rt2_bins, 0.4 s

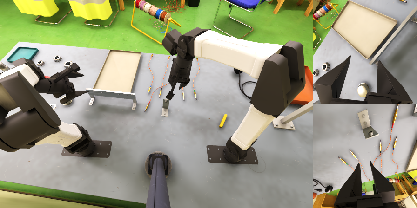R 318 -67 104, 28 1 -96, 20 98 7, 28. L 319 345 109, 56 -29 -77, -81 -38 -45, 75. Camera -92 3 630, 52 2 -85, 4 -100 0

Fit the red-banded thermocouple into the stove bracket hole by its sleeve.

0 108 196 117 117 132 106 180 128 128 128 128 128 128 0
